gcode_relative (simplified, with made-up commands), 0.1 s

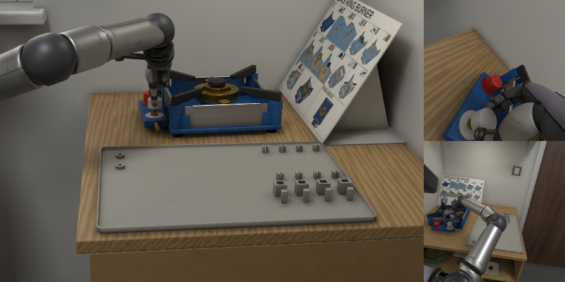R 515 35 69, 0 0 -100, 16 99 0, 25, tips 13 20 104, 21 57 105, 5 57 105, -8 36 47. Base. Camera 360 -1479 549, 17 92 -36, 98 -18 2

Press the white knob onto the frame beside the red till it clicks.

G91 G1 X-0.6 Y0.6 Z-1.6 A0.0 B0.0 C0.0 S9.6
